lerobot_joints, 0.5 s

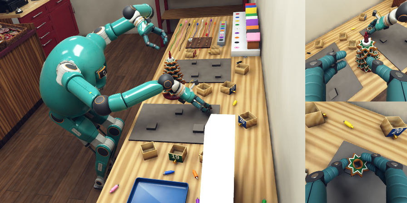R joints 92 61 -43 72 -115 56 -88, 787 -264 43, 70 20 -68, 41 -90 16, 30, tips 0 -24 145, 12 17 145, -12 28 147. L joints 132 51 -58 110 -111 87 -40, 546 -34 261, 70 -31 -64, -56 -80 -22, 40, tips 0 29 146, 12 -28 147, -12 -28 147. Torso joints 350. Base. Camera 920 -1399 866, -27 79 -56, 96 23 -14
{"right_j1.pos": 91.8, "right_j2.pos": 60.6, "right_j3.pos": -43.0, "right_j4.pos": 72.5, "right_j5.pos": -115.0, "right_j6.pos": 56.2, "right_j7.pos": -87.8, "right_grip.pos": 24, "right_thumb_x.pos": 0.0, "right_thumb_y.pos": -24.1, "right_thumb_z.pos": 145.0, "right_index_x.pos": 11.5, "right_index_y.pos": 17.5, "right_index_z.pos": 144.9, "right_middle_x.pos": -11.5, "right_middle_y.pos": 28.3, "right_middle_z.pos": 147.1, "left_j1.pos": 132.1, "left_j2.pos": 50.6, "left_j3.pos": -57.9, "left_j4.pos": 110.5, "left_j5.pos": -110.7, "left_j6.pos": 87.2, "left_j7.pos": -40.2, "left_grip.pos": 32, "left_thumb_x.pos": 0.0, "left_thumb_y.pos": 29.3, "left_thumb_z.pos": 146.0, "left_index_x.pos": 11.5, "left_index_y.pos": -27.5, "left_index_z.pos": 146.6, "left_middle_x.pos": -11.5, "left_middle_y.pos": -27.8, "left_middle_z.pos": 146.7, "t1.pos": 349.5, "forward.pos": 0.0, "left.pos": 0.0, "turn_left.pos": 0.0}

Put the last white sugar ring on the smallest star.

{"right_j1.pos": 93.6, "right_j2.pos": 61.0, "right_j3.pos": -42.7, "right_j4.pos": 72.4, "right_j5.pos": -114.1, "right_j6.pos": 58.1, "right_j7.pos": -88.1, "right_grip.pos": 15, "right_thumb_x.pos": 0.0, "right_thumb_y.pos": -23.9, "right_thumb_z.pos": 145.4, "right_index_x.pos": 11.5, "right_index_y.pos": 23.5, "right_index_z.pos": 146.8, "right_middle_x.pos": -11.5, "right_middle_y.pos": 21.8, "right_middle_z.pos": 146.2, "left_j1.pos": 131.1, "left_j2.pos": 56.1, "left_j3.pos": -55.3, "left_j4.pos": 114.3, "left_j5.pos": -107.5, "left_j6.pos": 87.8, "left_j7.pos": -41.7, "left_grip.pos": 31, "left_thumb_x.pos": 0.0, "left_thumb_y.pos": 29.4, "left_thumb_z.pos": 145.9, "left_index_x.pos": 11.5, "left_index_y.pos": -27.9, "left_index_z.pos": 146.7, "left_middle_x.pos": -11.5, "left_middle_y.pos": -28.6, "left_middle_z.pos": 147.1, "t1.pos": 349.5, "forward.pos": -0.1, "left.pos": -0.2, "turn_left.pos": 0.0}
